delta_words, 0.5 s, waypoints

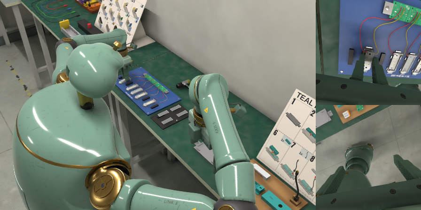R 97 712 669, 0 100 0, 40 0 -91, 110. L -202 1010 1479, 8 99 -11, 53 -14 -84, 17. Base. Camera 1041, -3 63 78, 100 4 0

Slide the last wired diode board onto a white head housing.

R right 0 L left 1 down 3 away 1 tipaway 3 ccw 1 tipleft 2 close 3 B500500500
